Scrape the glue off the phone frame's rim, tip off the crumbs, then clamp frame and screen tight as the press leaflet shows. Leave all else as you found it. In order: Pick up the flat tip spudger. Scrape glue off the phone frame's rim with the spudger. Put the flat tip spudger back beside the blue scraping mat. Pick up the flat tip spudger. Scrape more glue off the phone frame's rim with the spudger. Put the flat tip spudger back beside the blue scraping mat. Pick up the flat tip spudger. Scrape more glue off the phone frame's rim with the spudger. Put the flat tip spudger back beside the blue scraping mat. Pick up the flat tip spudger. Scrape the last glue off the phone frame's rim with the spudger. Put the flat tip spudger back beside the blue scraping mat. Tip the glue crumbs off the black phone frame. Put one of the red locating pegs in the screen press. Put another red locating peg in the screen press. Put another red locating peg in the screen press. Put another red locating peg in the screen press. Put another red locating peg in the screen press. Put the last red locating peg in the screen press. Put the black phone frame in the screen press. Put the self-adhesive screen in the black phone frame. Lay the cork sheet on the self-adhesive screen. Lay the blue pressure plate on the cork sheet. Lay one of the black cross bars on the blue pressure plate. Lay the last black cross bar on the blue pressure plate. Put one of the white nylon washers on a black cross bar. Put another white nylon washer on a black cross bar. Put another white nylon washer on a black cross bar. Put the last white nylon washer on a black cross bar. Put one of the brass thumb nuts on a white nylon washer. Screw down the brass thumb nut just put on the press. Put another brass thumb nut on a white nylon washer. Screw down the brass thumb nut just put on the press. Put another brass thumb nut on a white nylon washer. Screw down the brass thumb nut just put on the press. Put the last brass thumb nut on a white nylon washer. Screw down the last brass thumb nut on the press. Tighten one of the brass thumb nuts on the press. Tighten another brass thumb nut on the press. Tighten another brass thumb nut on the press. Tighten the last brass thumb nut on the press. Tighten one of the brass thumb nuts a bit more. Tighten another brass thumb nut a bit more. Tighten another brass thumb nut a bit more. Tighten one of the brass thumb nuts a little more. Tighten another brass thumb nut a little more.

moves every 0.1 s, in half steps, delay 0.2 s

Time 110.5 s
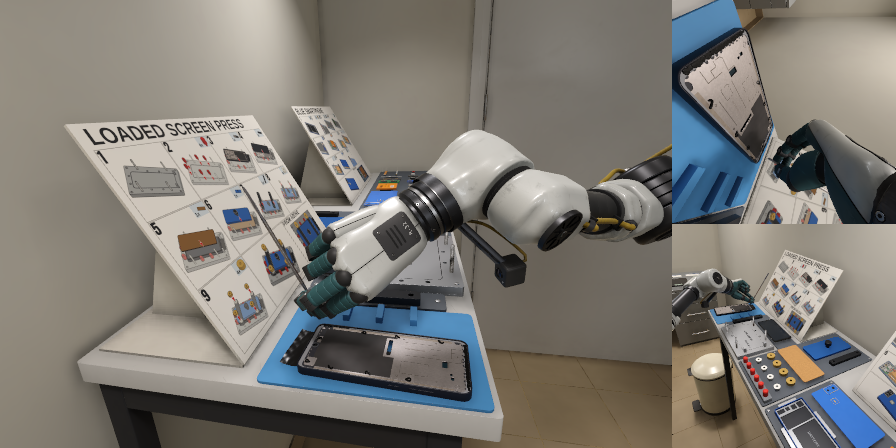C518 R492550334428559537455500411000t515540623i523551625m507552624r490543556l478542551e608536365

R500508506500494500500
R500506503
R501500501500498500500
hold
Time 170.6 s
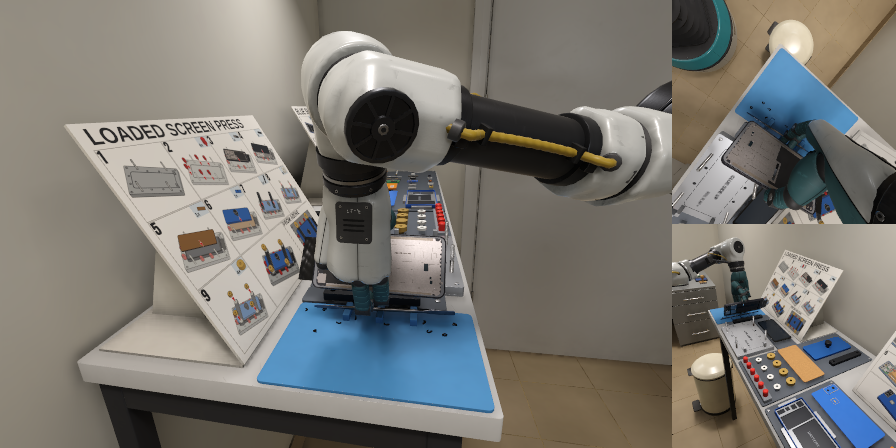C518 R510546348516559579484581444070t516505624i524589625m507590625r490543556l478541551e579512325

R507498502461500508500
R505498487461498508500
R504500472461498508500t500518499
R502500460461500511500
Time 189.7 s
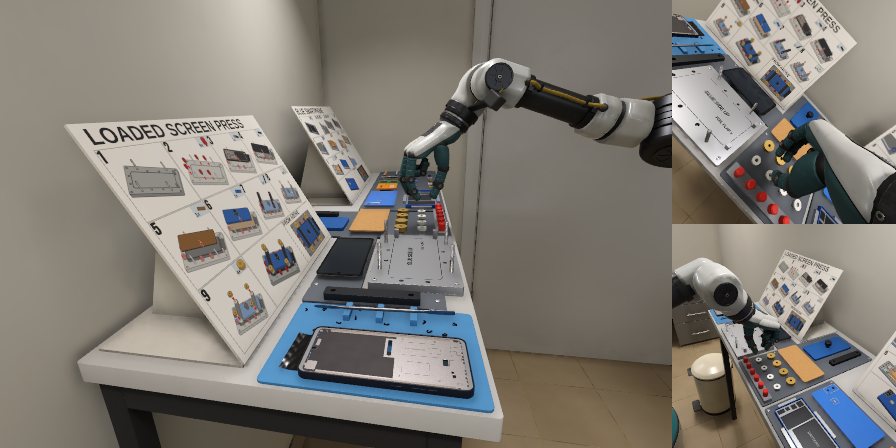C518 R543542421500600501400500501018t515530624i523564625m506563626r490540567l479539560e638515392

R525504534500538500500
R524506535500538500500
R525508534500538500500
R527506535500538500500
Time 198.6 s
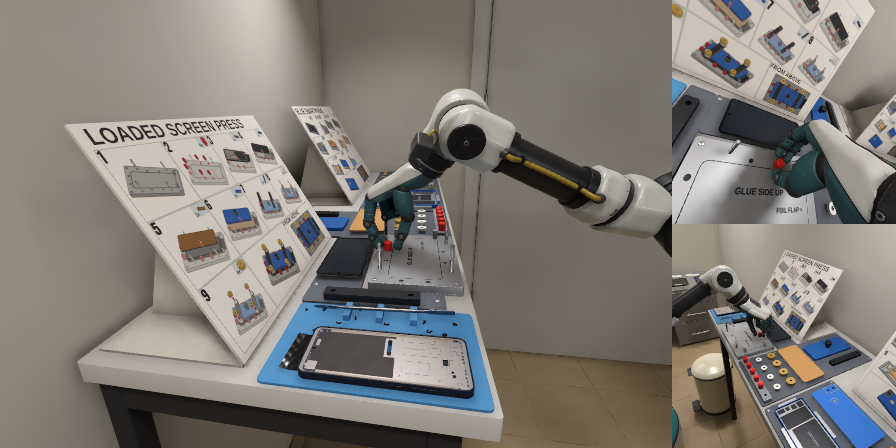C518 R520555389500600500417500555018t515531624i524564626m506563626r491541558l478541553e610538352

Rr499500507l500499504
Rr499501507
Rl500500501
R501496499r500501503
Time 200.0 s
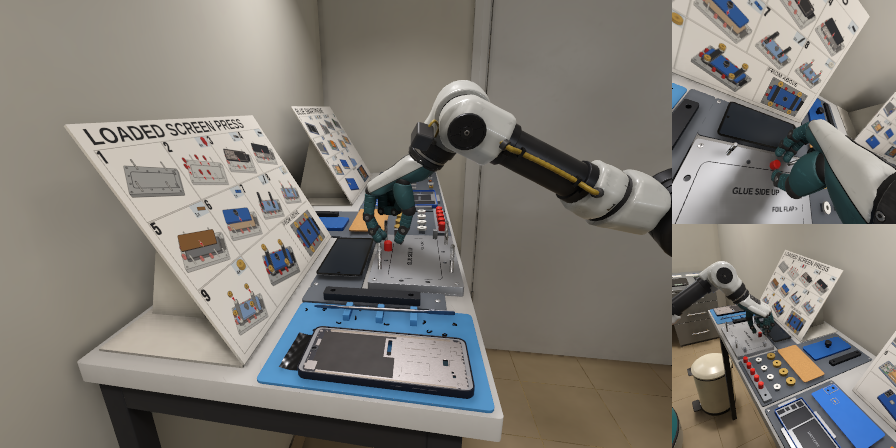C518 R520550389500600500417500555019t515530624i524564626m506564626r491540568l479539560e609537352

R550462563500508500500
R560484578500510500500r500500499
R564496582500510500500
R564496582500510500500
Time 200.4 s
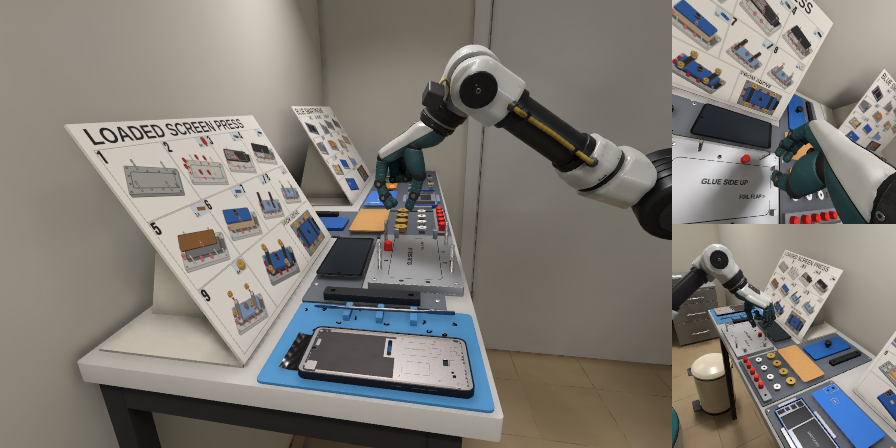C518 R527540399500600500419500559019t515530624i524564626m506564626r490540566l479539560e611533362

R564498582500510500500
R563498581500510500500
R564498582500510500500
R563500581500510500500
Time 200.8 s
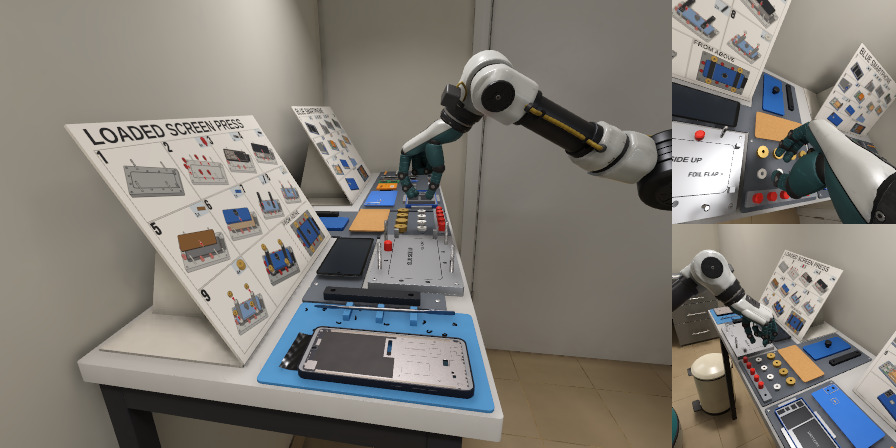C518 R541540417500600500424500564019t515530624i524564626m506564626r490540566l479539560e627529379

R559510576500510500500
R548520561499508501500
R531534537
R512536510
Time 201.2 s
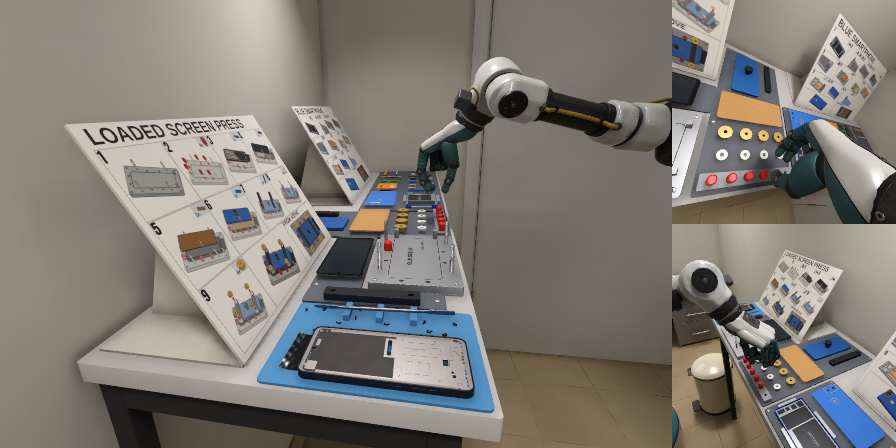C518 R553543433500600500428500570019t515530624i524564626m506564626r490540566l479539560e645516394

R501524499
R501510499
hold
hold
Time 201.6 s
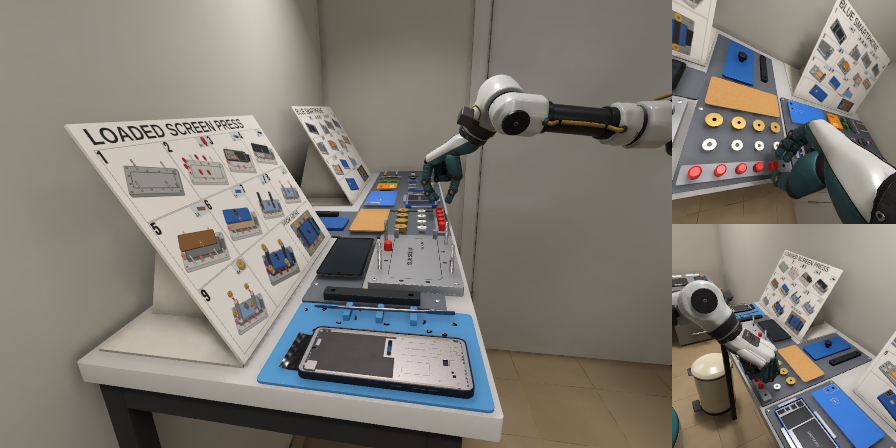C518 R555549437500600499429500570019t515530624i524564626m506564626r490540566l479539560e650514396

hold
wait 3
R500510497503500500500
R500524500
R500526500
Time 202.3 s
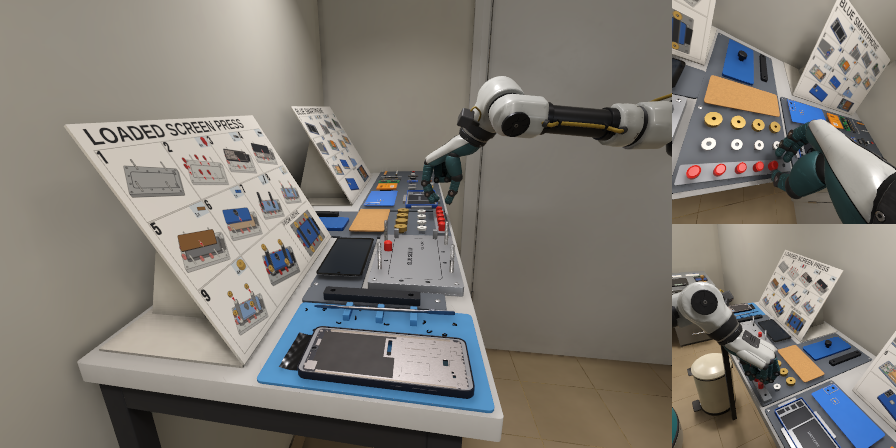C518 R556549437500600499429500570019t515530624i524564626m506564626r490540566l479539560e650514396

R500514500
R501504499
hold
hold
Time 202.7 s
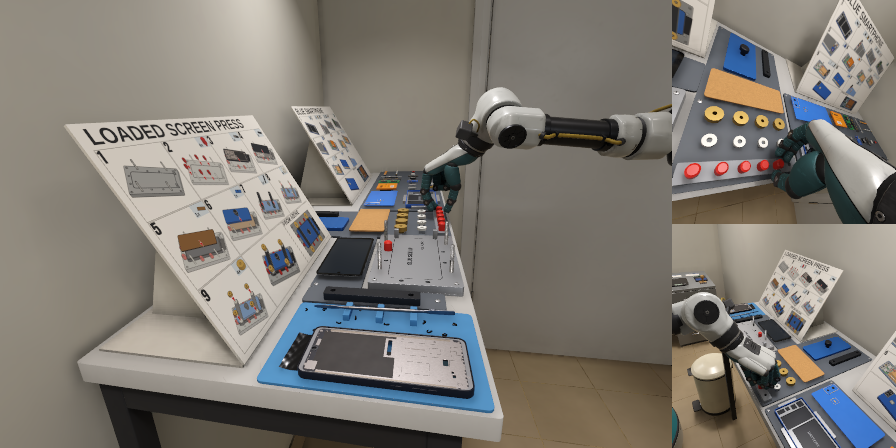C518 R555555437500600500429500570019t515530624i524564626m506564626r490540566l479539560e649518394

Rt500505500i500494500m500494500
hold
R503498497t500505500i500494500m500494500
Rt500504500i500494500m500494500
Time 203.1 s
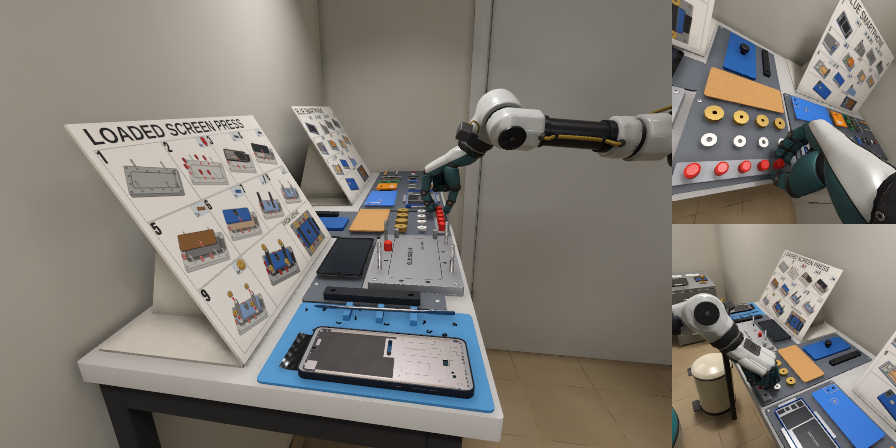C518 R555555437500600500429500570014t515532624i524561626m506561626r490540566l479539560e649518393

Rt500499500i500494500m500494500
Rt500504499i499497499m500498499
Rt501511496i498496497m500496496r500500498l500500498
Rt502517494i498494497m500494496r500500497l501500497
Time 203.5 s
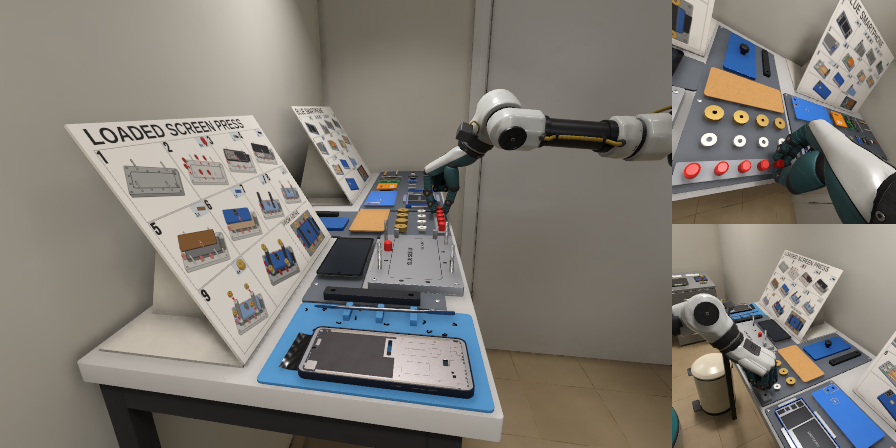C518 R555555437500600501429499570007t515534625i525556627m506556627r490540566l479539560e650518394

Ri498493497r500500497
Rt501514495i498492497r500500497l501501497
R500496497m499492496r500500497
Rr500500497l500500498
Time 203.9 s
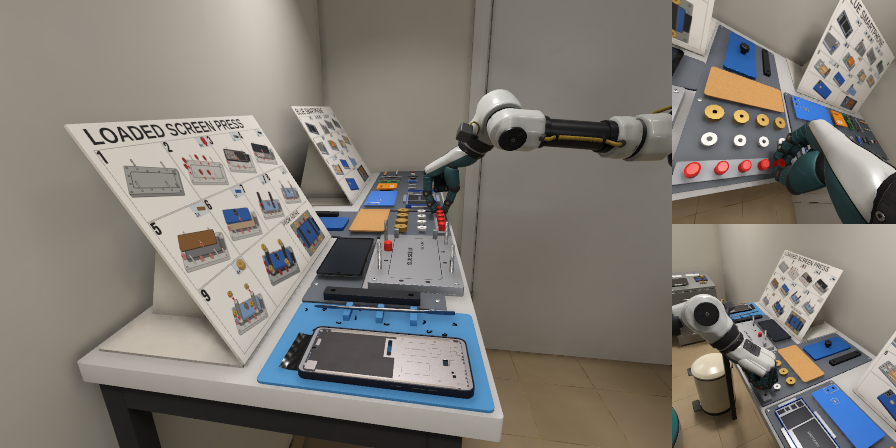C518 R555555437500600500429500570005t515537624i524557626m507556625r490540563l479539557e650518394

Rr500500497l500500498
hold
Rr500501497l500501498
R503492497
R500468492
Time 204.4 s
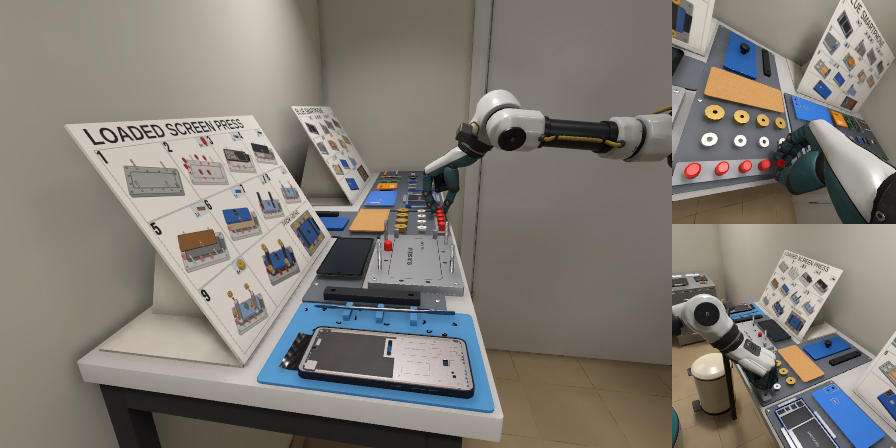C518 R555555437500600501429500570005t515537624i524557625m506556625r490540559l479540553e649518393

R494444481r499501499l500501499
R480450448500496500500
R467474419500492500500
R459492405500490500500m500493497r500501499l500500499
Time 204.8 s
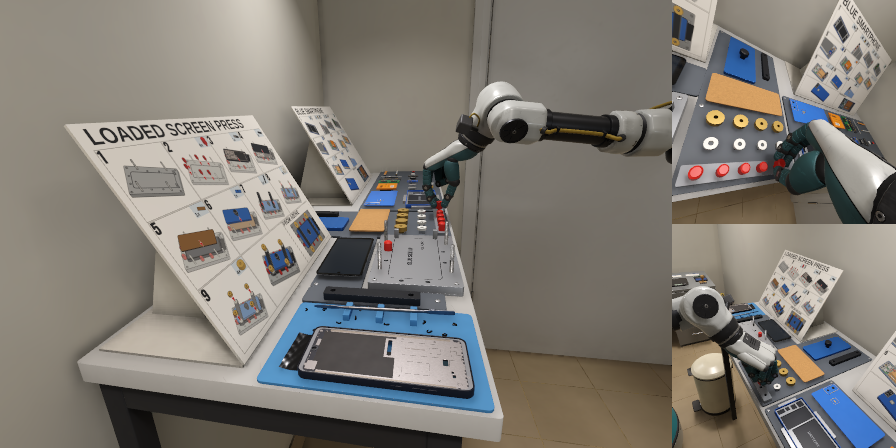C518 R554550436500600500429499570005t515537624i524557625m506556625r490541557l478541552e649516394

R456494402500488500500
R459494402500488500500
R459494402500490500500
R462496402501490499500
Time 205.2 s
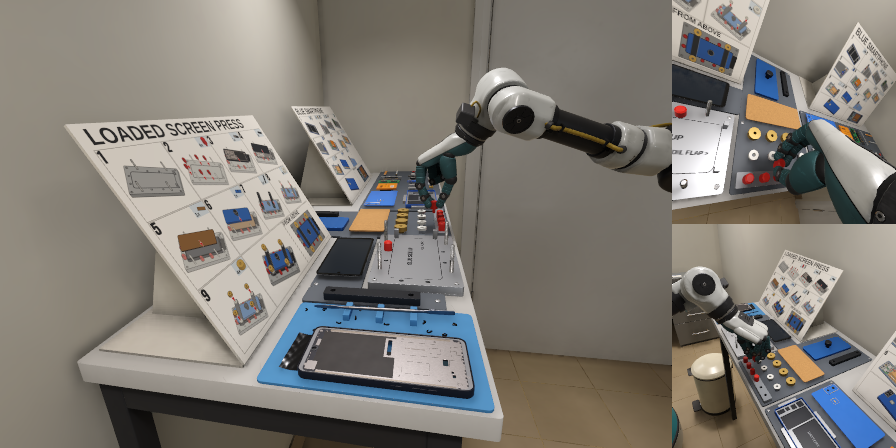C518 R546547418500600501424499565005t515537624i524557625m506556625r490542556l478542551e640527385

R466496401501490499500
R491500402500490500500
R516504412500490500500
R527516437500492500500
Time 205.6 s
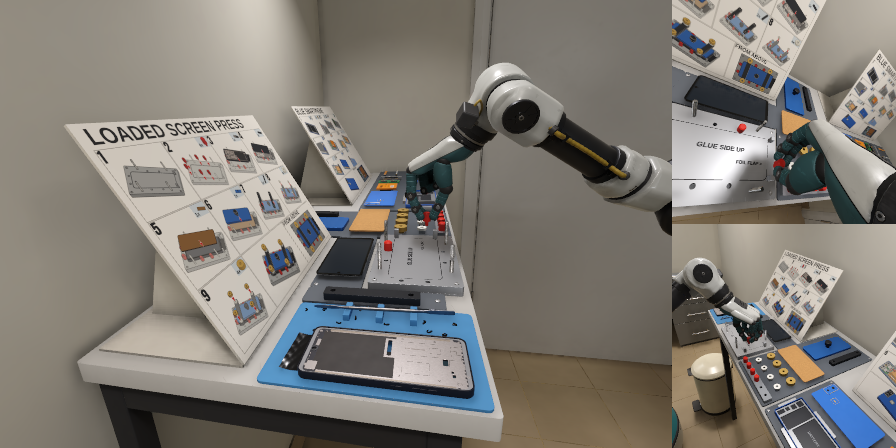C518 R538547397500600501420499560005t515537624i524557625m506556625r490542556l478542551e626538368

R520524465
R509520483
R505510490
R502500496500498500500
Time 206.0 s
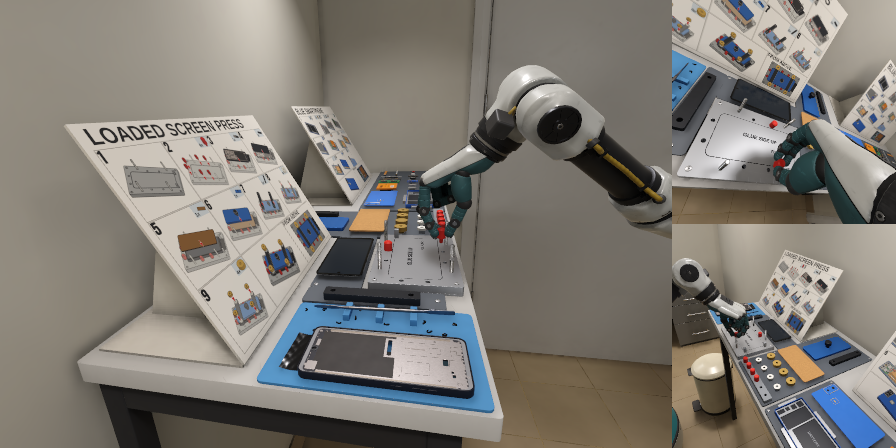C518 R541550384500600501417499555005t515537624i524557625m506556625r490542556l478542551e629545360

hold
hold
hold
hold
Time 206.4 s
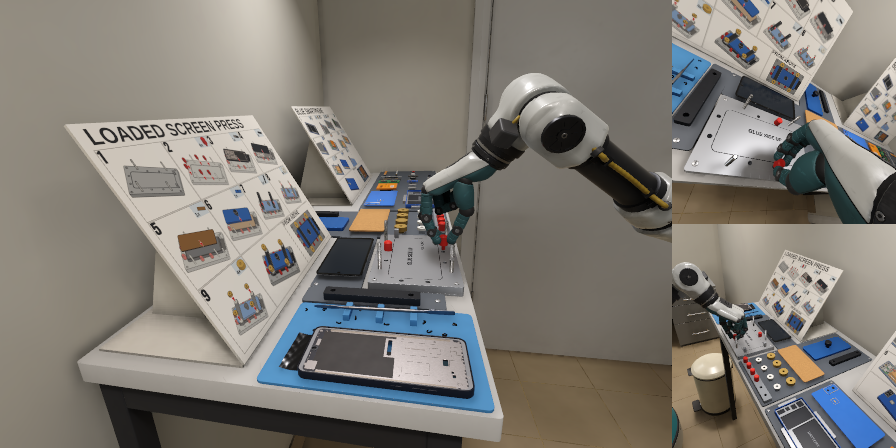C518 R541552383500600501416499555005t515537624i524557625m506556625r490542556l478542551e630546359

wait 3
R503498500
R504500502
R503502500
R501502499
R501504499
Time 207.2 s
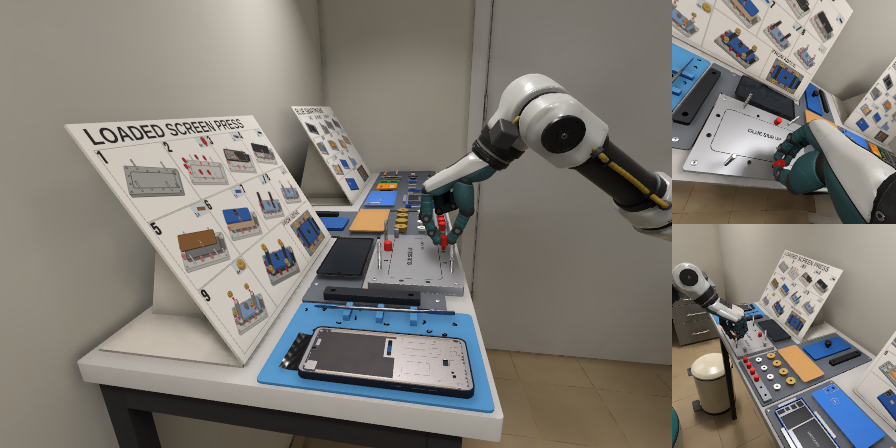C518 R542552383500600501416499555005t515537624i524557625m506556625r490542556l478542551e630546360

R501504499
hold
hold
R502498496
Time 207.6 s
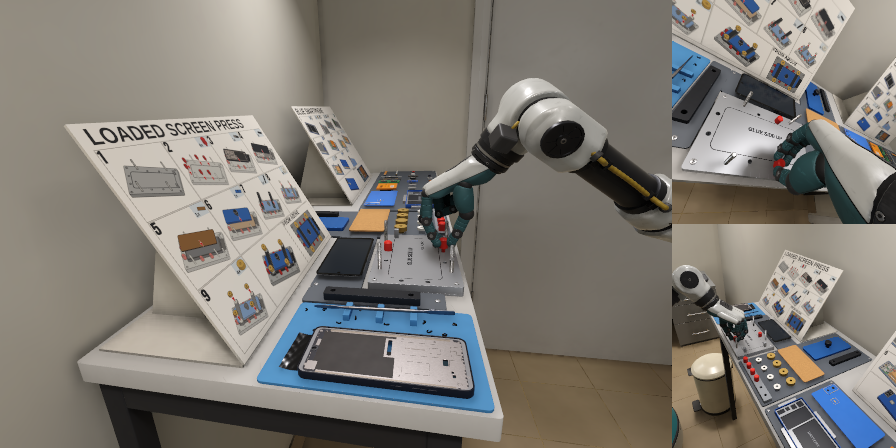C518 R542554384500600501416499555005t515537624i524557625m506556625r490542556l478542551e631546360

R502500496
R501502499
R501502499
R501502499
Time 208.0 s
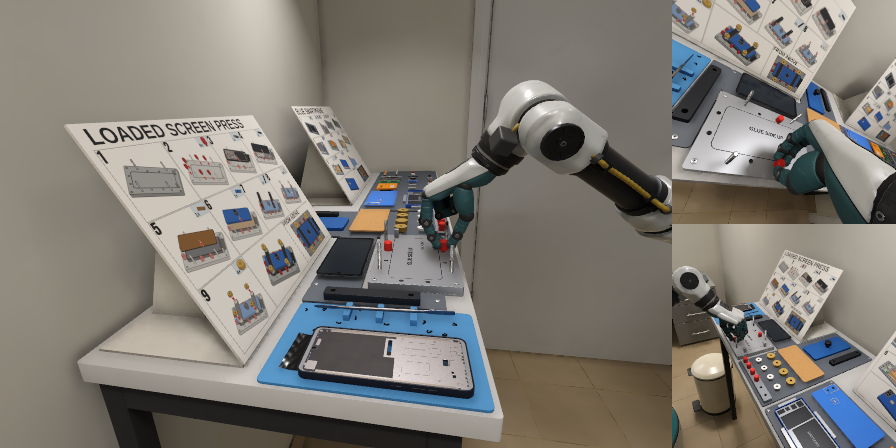C518 R542554383500600501416499555005t515537624i524557625m506556625r490542556l478542551e631546359

Rt501506498i499496499m500496498
Rt501500500i500499500m500499500
Rt500498500i500502500m500502500
Rt500496500i500504500m500505500
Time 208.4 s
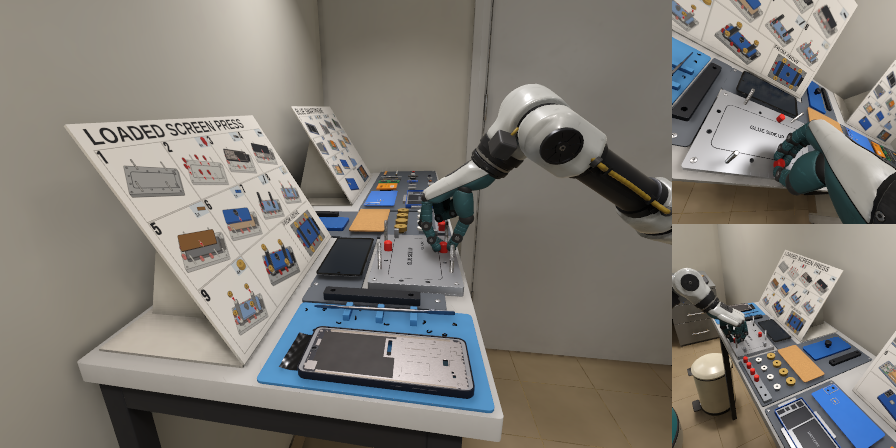C518 R542555384500600501416499555006t515536624i524557626m507556625r490542556l478542551e631547359

Rt500495500i500507500m500508500r500499502l500499501
Rt500495500r500497503l501497503
Rt500498501i500503500m500503500r500499506l501498505
Rr500499504
